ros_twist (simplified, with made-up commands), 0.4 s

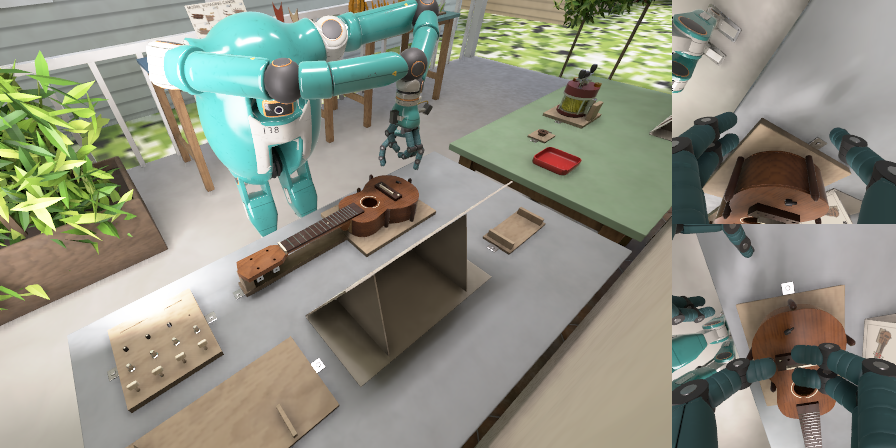R 413 225 159, 2 -3 -100, 100 -4 2, 13, tips 0 -16 129, 12 14 131, -12 14 131. L 332 306 59, 18 -21 -96, 77 64 0, 89, tips 0 54 145, 12 -53 147, -12 -53 147. Base. Camera 1004 -347 646, -63 37 -68, 54 84 -3

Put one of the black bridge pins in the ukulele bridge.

right_twist: {linear: {x: -0.001, y: -0.004, z: -0.026}, angular: {x: 0.00, y: -0.05, z: -1.25}}
right_gripper: {position: 0.013}
right_thumb: {thumb_x: 0.000, thumb_y: 0.000, thumb_z: 0.000}
right_index: {index_x: 0.000, index_y: 0.000, index_z: 0.000}
right_middle: {middle_x: 0.000, middle_y: 0.000, middle_z: 0.000}
left_twist: {linear: {x: 0.000, y: 0.000, z: 0.000}, angular: {x: 0.00, y: 0.00, z: 0.00}}
left_gripper: {position: 0.089}
left_thumb: {thumb_x: 0.000, thumb_y: 0.000, thumb_z: 0.000}
left_index: {index_x: 0.000, index_y: 0.000, index_z: 0.000}
left_middle: {middle_x: 0.000, middle_y: 0.000, middle_z: 0.000}
cmd_vel: {linear: {x: 0.000, y: 0.000}, angular: {z: 0.000}}
